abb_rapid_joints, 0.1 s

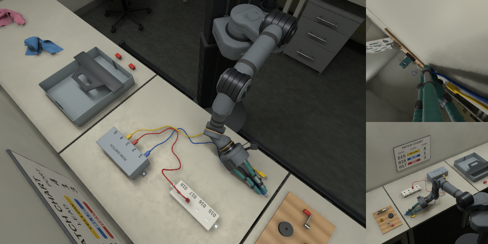R joints -19 69 89 83 74 81 -105, 677 -87 23, 82 46 -35, -30 -17 -94, 18. Torso joints 753. Base. Camera 778 -408 899, -47 8 -88, 21 98 -2
MoveAbsJ [-19.0,69.5,88.8,83.3,74.3,81.0,-105.0], vmax, fine, tool0;
g_MoveTo 17.8;
Set_torso [753.0];
Set_base [0.0,0.0,0.0];

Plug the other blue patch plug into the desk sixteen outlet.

MoveAbsJ [-19.2,69.9,83.2,86.2,72.1,78.7,-102.8], vmax, fine, tool0;
g_MoveTo 8.9;
Set_base [-0.1,-0.1,0.0];
